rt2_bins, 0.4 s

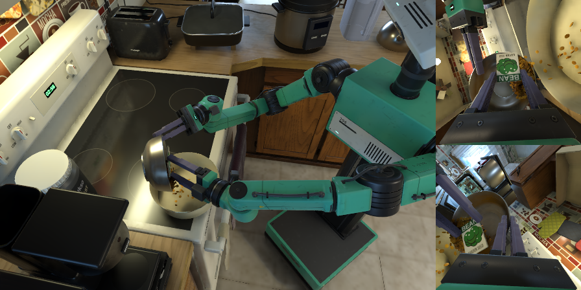R 614 -304 1141, 92 29 27, 3 -74 67, 7. L 617 -245 1067, 36 -93 -10, 18 17 -97, 54. Camera 740 196 1705, -33 -53 -78, -83 56 -4

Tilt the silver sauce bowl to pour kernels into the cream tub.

0 122 130 128 122 115 128 255 128 128 128 128 128 128 98
